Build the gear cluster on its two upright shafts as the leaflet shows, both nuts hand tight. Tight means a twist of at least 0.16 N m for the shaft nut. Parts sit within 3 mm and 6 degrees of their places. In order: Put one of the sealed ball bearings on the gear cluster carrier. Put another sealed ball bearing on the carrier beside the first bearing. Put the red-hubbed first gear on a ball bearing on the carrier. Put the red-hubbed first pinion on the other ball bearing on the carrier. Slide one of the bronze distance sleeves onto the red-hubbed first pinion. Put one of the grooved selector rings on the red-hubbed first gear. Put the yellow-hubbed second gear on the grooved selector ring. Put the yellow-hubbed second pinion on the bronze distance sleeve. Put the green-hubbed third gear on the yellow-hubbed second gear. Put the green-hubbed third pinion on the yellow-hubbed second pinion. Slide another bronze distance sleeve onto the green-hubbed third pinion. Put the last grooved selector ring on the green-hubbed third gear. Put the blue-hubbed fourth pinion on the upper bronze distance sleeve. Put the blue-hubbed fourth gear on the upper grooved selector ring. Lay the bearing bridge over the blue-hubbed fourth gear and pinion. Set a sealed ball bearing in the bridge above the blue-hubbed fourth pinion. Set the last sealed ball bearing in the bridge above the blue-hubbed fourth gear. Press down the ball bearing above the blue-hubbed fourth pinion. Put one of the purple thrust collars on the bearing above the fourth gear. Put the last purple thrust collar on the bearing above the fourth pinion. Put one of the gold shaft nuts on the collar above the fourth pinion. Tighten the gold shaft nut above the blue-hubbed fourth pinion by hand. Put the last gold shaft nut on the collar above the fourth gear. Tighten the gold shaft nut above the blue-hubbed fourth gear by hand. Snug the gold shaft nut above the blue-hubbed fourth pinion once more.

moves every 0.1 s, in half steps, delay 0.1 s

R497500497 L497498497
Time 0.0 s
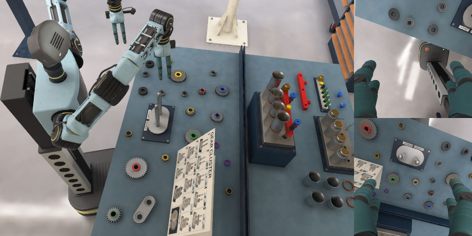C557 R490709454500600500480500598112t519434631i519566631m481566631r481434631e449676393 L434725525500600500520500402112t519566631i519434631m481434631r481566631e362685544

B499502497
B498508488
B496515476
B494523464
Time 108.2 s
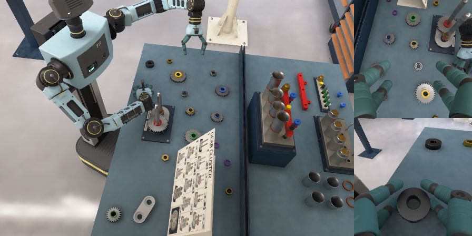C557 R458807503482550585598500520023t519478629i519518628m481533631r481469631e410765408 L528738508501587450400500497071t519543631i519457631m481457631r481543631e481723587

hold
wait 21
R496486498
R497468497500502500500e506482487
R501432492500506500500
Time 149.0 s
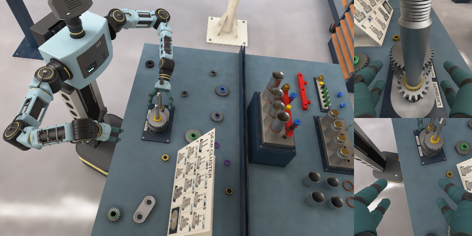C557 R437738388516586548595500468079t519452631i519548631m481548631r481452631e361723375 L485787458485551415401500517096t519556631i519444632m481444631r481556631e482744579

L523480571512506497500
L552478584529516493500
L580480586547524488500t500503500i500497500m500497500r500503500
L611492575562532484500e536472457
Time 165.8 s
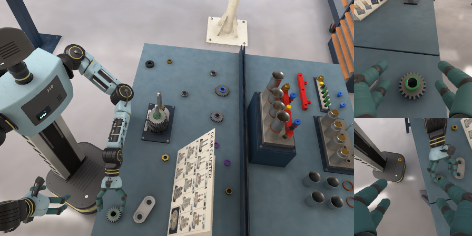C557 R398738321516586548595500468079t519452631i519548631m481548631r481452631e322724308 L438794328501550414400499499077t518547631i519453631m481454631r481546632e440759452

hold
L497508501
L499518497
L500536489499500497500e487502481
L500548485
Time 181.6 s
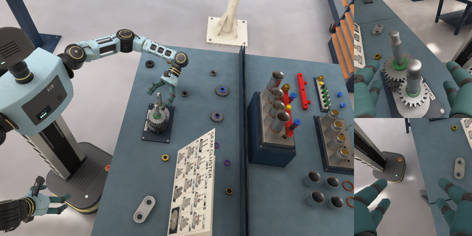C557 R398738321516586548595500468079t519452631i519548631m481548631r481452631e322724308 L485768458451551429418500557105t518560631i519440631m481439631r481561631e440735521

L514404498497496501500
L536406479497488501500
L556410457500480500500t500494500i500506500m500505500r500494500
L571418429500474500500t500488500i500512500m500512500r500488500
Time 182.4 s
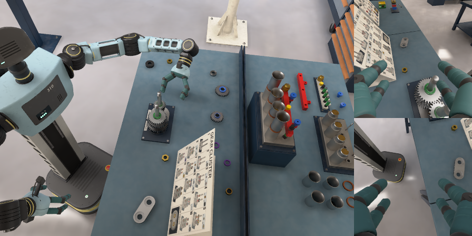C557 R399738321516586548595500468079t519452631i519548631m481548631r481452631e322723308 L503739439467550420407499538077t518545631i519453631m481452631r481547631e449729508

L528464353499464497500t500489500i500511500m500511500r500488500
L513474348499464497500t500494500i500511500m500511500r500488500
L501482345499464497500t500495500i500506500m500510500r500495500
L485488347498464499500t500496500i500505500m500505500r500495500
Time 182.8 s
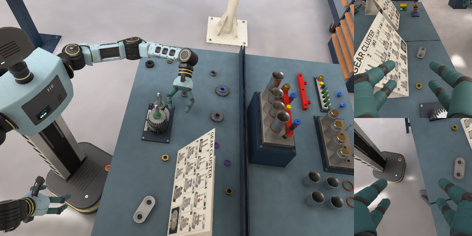C557 R398738321516586548595500468079t519452631i519548631m481548631r481452631e322723308 L508733413484551415402499518052t518533631i519465631m481465632r481534631e453726498

L471492347496464498500t500499500r500498500e511492461
L456494352496464498500t500495499i500508499m500506499r500492499e508488462
L441498356496464498500t500499500i500501500m500501500r500499500
L428498365498464499500t500496499i500506499m500506499r500494499
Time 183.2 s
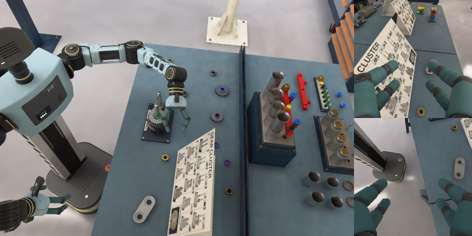C557 R398738321516586548595500468079t519452631i519548631m481548631r481452631e322724308 L504731386503551414400499496042t518529631i519471631m481471631r481529631e455725491

L422500380499466497500t500501500i500499500m500499500r500501500
L429500408499474497500m500499500
L446500439496482498500
L468500468r500502500
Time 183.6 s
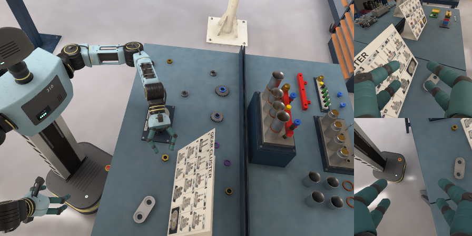C557 R398738321516586548595500468079t519452631i519548631m481548631r481452631e322723308 L492731365519551416403500478042t518529631i519471631m481471631r481528631e456721483

L485500489498496499500
hold
hold
hold
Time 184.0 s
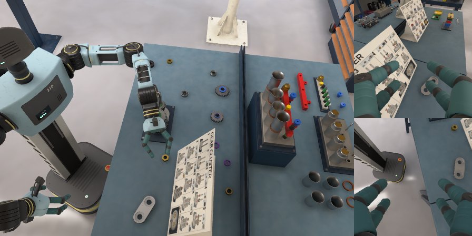C557 R398738321516586548595500468079t519452631i519548631m481548631r481452631e322723308 L489732363522550416403500475043t518529631i519471631m481471631r481530631e456720481

hold
hold
L499500506
hold
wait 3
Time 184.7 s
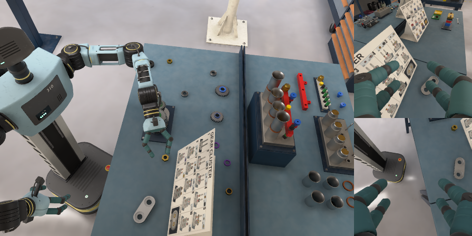C557 R398738321516586548595500468079t519452631i519548631m481548631r481452631e322723308 L489732363522550416403500475043t518529631i519471631m481471631r481530631e456720481

B502501500
B508504500
B516509500
B524514500
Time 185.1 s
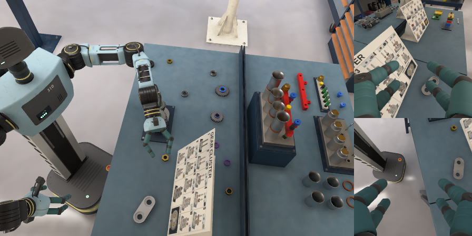C557 R400737321516586548595500468079t519452631i519548631m481548631r481452631e323723308 L491731363522550416403501475043t518529631i519471631m481471631r481530631e457720481

B532518500
B539521500
L501500503 B544524500
B548527500
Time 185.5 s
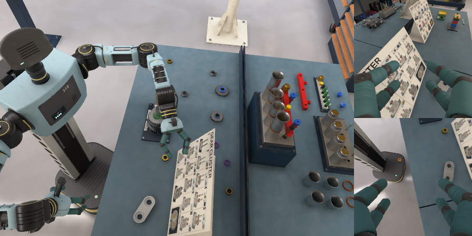C557 R418738321516586548595500468079t519452631i519548631m481548631r481452631e339723308 L509732363522550416403500475043t518529631i519471631m481471631r481530631e473720481

B551529500
B553530500
B553530500
B552529500
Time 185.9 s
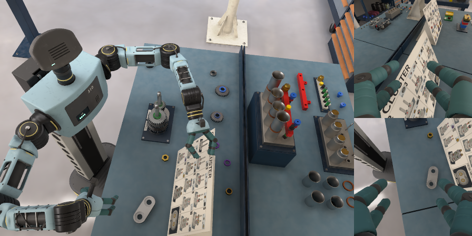C557 R443738321516586548595500468079t519452631i519548631m481548631r481452631e363723307 L535732363522550416403500475043t518529631i519471631m481471631r481530631e498720481

B549527500
B545525500
B540522500
B533518500
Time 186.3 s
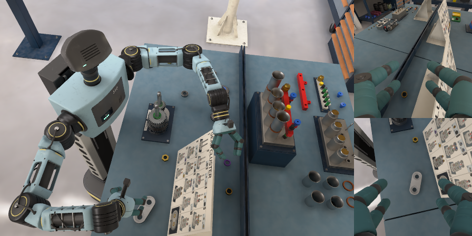C557 R467738320516586548595501468079t519452631i519548631m481548631r481452631e387723307 L559732362522550416403500475043t518529631i519471631m481471631r481530631e522720481

B526514500
B518510500
B510506500
hold
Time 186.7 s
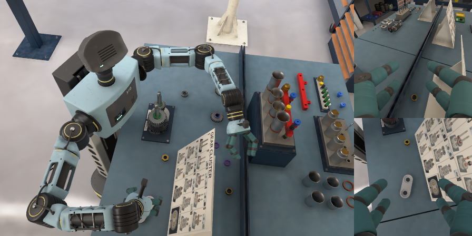C557 R479738320516586548595501468079t519452631i519548631m481548631r481452631e401723307 L570732362522550416403500475043t518529631i519471631m481471631r481530631e536720481

hold
hold
hold
hold
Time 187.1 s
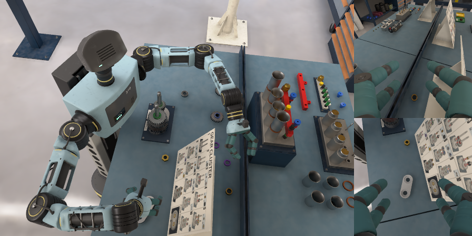C557 R478737320516586548595500468079t519452631i519548631m481548631r481452631e402723307 L570731362522550416403500475043t518529631i519471631m481471631r481530631e537720481

hold
hold
hold
hold
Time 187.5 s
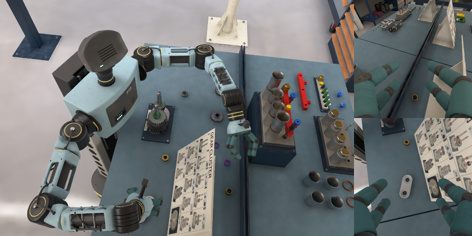C557 R479738320516586548595500468079t519452631i519548631m481548631r481452631e402723307 L570732362522550416403500475043t518529631i519471631m481471631r481530631e537720481

hold
hold
L499514513
L498534525
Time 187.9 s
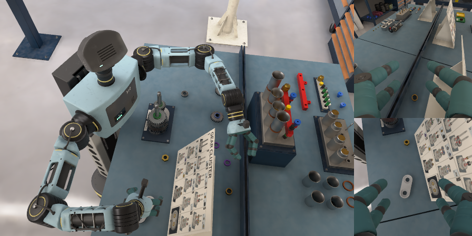C557 R479738320516586548595500468079t519452631i519548631m481548631r481452631e402723307 L570732362522550416403500475043t518529631i519471631m481471631r481530631e537720481

L500564550
L501590572
L501608592
L501616601e476538590
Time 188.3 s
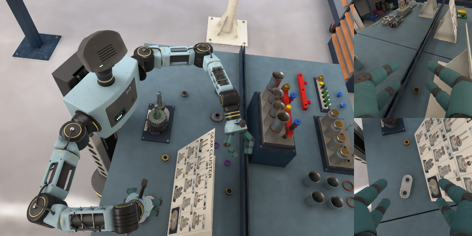C557 R479738320516586548595500468079t519452631i519548631m481548631r481452631e402723307 L570744371522550416403500475043t518529631i519471631m481471631r481530631e536725488

L499620600
L500624590
L498626554
L499626513
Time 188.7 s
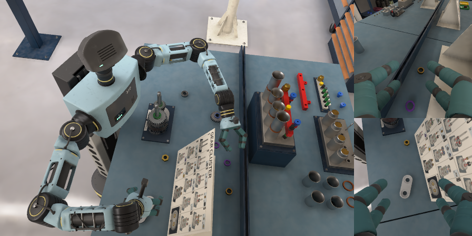C557 R479738321516586548595500468079t519452631i519548631m481548631r481452631e402723307 L571765388522550416403500475043t518529631i519471631m481471631r481530631e531732504

L499618458
L498606416
L497594389e519548384
L496582386e510544378
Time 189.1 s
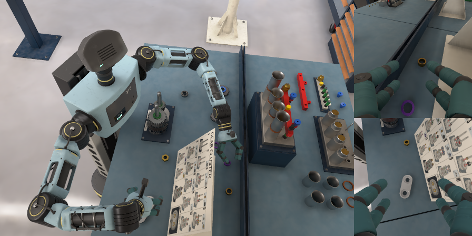C557 R479738320516586548595500468079t519452631i519548631m481548631r481452631e402723307 L571786380521550416403500475043t518529631i519471631m481470631r481530631e531740498

L496560406e502534396
L496540435e498522425
L498520466e498512455
L499506487500498500500
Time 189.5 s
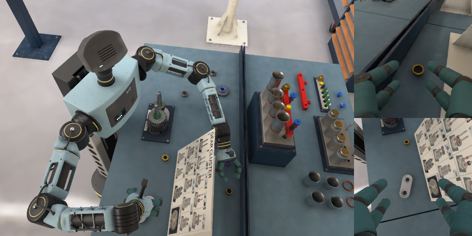C557 R479738320516586548595500468079t519452631i519548631m481548631r481452631e402723307 L570797364521550416403500475043t518529631i519471631m481470631r481530631e532747480

hold
hold
hold
hold
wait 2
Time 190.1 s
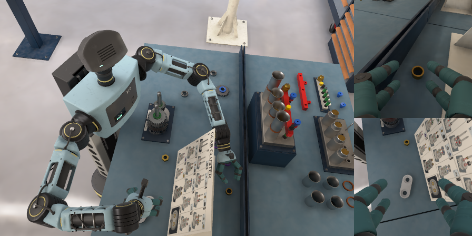C557 R479738320516586548595500468079t519452631i519548631m481548631r481452631e402723307 L570798363522550416403500475043t518529631i519471631m481470631r481530631e532747478

L497496501
hold
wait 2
L498504495
L498514486
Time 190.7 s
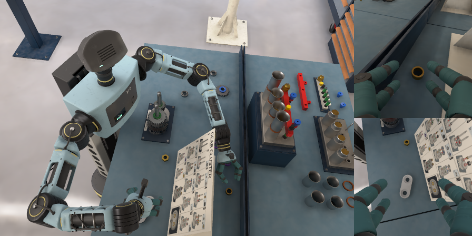C557 R479738320516586548595500468079t519452631i519548631m481548631r481452631e402723307 L570797362522550416403500475043t518529631i519471631m481470631r481530631e532747478

L497528468
L498538455
L497538453
L498532460t500494500i500506500m500506500r500494500
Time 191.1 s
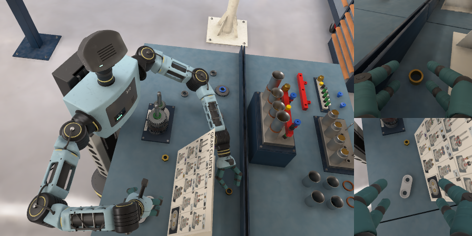C557 R479738320516586548595500468079t519452631i519548631m481548631r481452631e402723307 L570803356521550416403499475043t518529631i519471631m481470631r481530631e531749471

L499522473t500488500i500512500m500512500r500488500
L498514484t500488500i500512500m500512500r500488500
L499506493t500495500i500505500m500505500r500495500
Lt500499499i500504498m500505498r500495498
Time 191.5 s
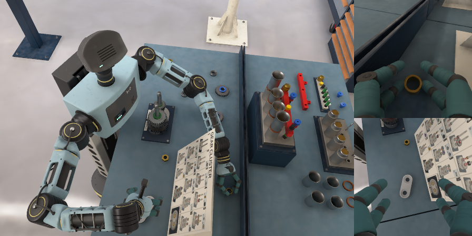C557 R479738320516586548595500468079t519452631i519548631m481548631r481452631e402723307 L570807351521550416403500475021t518518631i519481631m481479632r481521631e528753463

Lt500497498i500507497m500510496r500490497
Lt500496498i500508497m500511496r500489496
hold
hold
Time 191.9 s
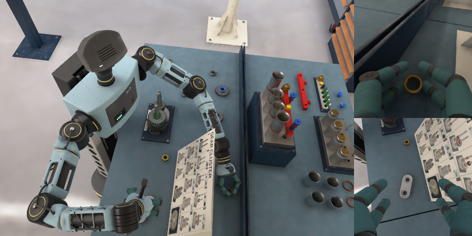C557 R479738320516586548595500468079t519452631i519548631m481548631r481452631e402723307 L570807351522550416403500475012t518515629i519487628m481479631r481521631e528753463

hold
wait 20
L497492512
L498484523
L498468543
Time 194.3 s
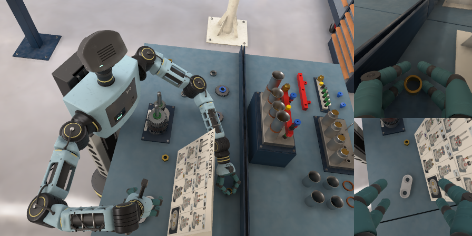C557 R479738320516586548595500468079t519452631i519548631m481548631r481452631e402723307 L570807351522550416403500475009t518514629i519489628m481479631r481521631e528753463

L497456562
L495446575e523464582
L496442579500500500500e517464586
L496440579e510464585
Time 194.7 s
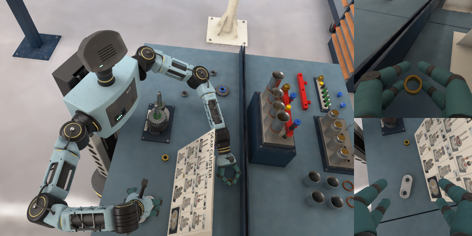C557 R479738320516586548595500468079t519452631i519548631m481548631r481452631e402723307 L571799362522550416403500474009t518514629i519489628m481479631r481521631e532749474

L496442579
L496442579
L496442579
L495442581
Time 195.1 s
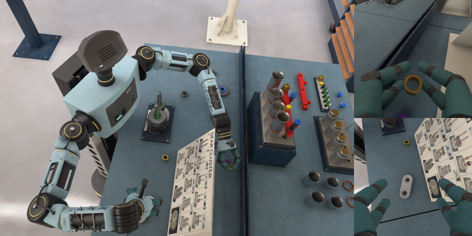C557 R479738320516586548595500468079t519452631i519548631m481548631r481452631e402723307 L571789376523550417403500474009t518514629i519489628m481479631r481521631e533743490

L494440583500504500500
L483438589500510500500
L469436595500518500500
L448430602500528500500
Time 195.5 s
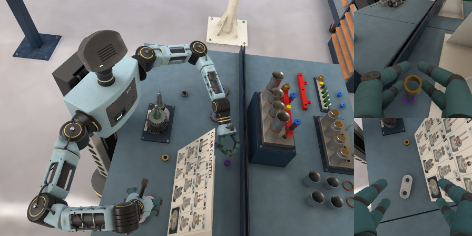C557 R479738320516586548595500468079t519452631i519548631m481548631r481452631e402723307 L569779391520550416403500477009t518514629i519489628m481479631r481521631e530736504

L427426601500538500500
L405424591499546502500
L388424575497550501500
L373428551497552501500
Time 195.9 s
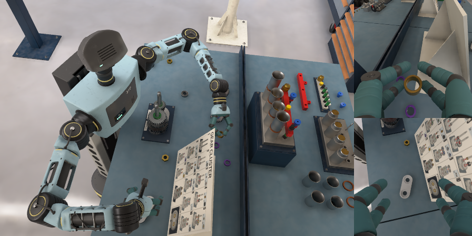C557 R479738321516586548595500468079t519452631i519548631m481548631r481452631e402723307 L556767408502551414400500498009t518514629i519489628m481479631r481521631e521731521

L363432529499554502500
L356440504499554502500
L354448484500554500500
L355456462499554502500e535504465
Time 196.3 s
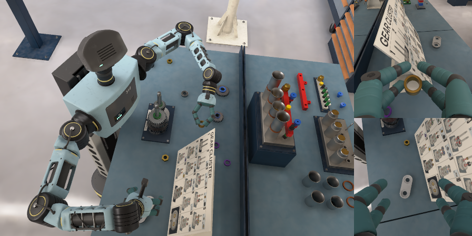C557 R479738321516586548595500468079t519452631i519548631m481548631r481452631e402723307 L532755413476550417404501528009t518514629i519489628m481479631r481521631e514727529

L358462446499554502500e555510441
L363470429499554502500e572516412
L371478417500552500500
L381484404500550500500
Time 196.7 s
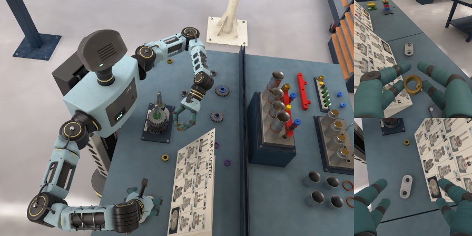C557 R479738320516586548595500468079t519452631i519548631m481548631r481452631e402723307 L507749403451550429417500556009t518514629i519489628m481479631r481521631e522728520

L395490401500548500500
L419494416497538501500
L444498438497526501500e525508399
L468498468497514501500
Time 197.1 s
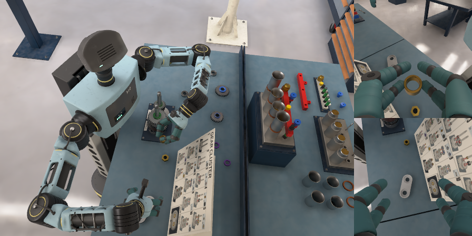C557 R479738320516586548595500468079t519452631i519548631m481548631r481452631e402723307 L490748387434551444435500576009t518514629i519489628m481479631r481521631e534732495

L485498489
hold
hold
hold
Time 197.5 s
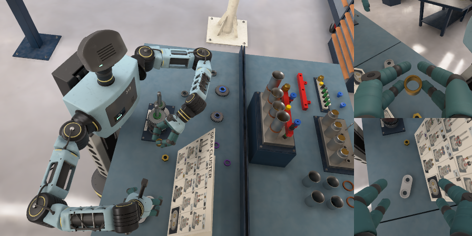C557 R479738320516586548595500468079t519452631i519548631m481548631r481452631e402723307 L487748384432550447439500579009t518514629i519489628m481479631r481521631e535733488

hold
hold
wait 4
B499501500
B498503500
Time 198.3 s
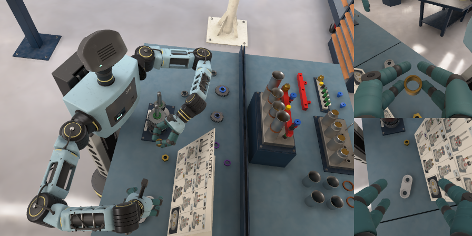C557 R479738320516586548595500468079t519452631i519548631m481548631r481452631e402723307 L487748384432550447439500579009t518514629i519489628m481479631r481521631e535733488

B497504500
B497505500
B496507500
B496508500
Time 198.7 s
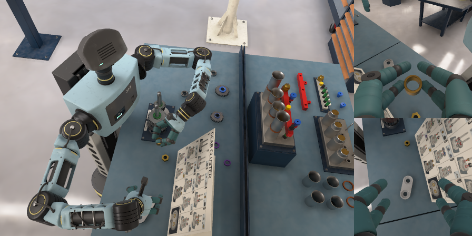C557 R479738322516586548595500468079t519452631i519548631m481548631r481452631e402723309 L487748386432550447439500579009t518514629i519489628m481479631r481521631e535733490

B495508500
B495508500
B495509500
B495509500
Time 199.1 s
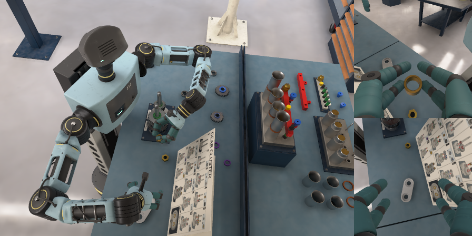C557 R479738326516586548595500468079t519452631i519548631m481548631r481452631e402723313 L487748390432550447439500579009t518514629i519489628m481479631r481521631e535733494

B495508500
B495508500
B495508500
B496507500
